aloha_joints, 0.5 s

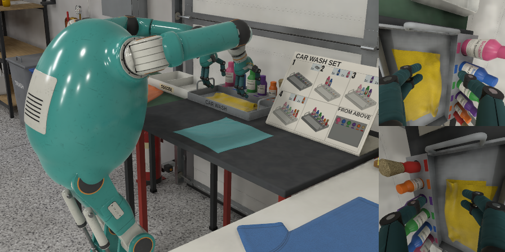R joints 113 35 -96 69 80 -60 -115, 680 -51 898, 45 -1 -89, -89 0 -45, 69, tips 0 -40 145, 12 47 147, -12 46 147. L joints 97 51 -75 82 -114 69 58, 669 156 897, 46 0 -89, 89 0 46, 70, tips 0 40 146, 12 -48 147, -12 -46 147. Torso joints 437. Base. Camera -767 -1503 1468, 57 74 -34, 79 -61 -1
[1.686, 0.885, -1.305, 1.437, -1.985, 1.204, 1.015, 0.56, 0.000, 0.040, 0.146, 0.012, -0.048, 0.147, -0.012, -0.046, 0.147, 1.964, 0.615, -1.676, 1.207, 1.392, -1.053, -2.006, 0.55, 0.000, -0.040, 0.145, 0.012, 0.047, 0.147, -0.012, 0.046, 0.147, 0.437, 0.000, 0.000, 0.000]

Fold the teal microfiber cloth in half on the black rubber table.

[1.791, 0.921, -1.264, 1.606, -1.749, 1.435, 1.087, 0.50, 0.000, 0.041, 0.146, 0.012, -0.039, 0.147, -0.012, -0.039, 0.147, 2.044, 0.838, -1.618, 1.519, 1.584, -1.238, -1.997, 0.50, 0.000, -0.040, 0.145, 0.012, 0.039, 0.146, -0.012, 0.039, 0.147, 0.439, 0.000, 0.000, 0.000]
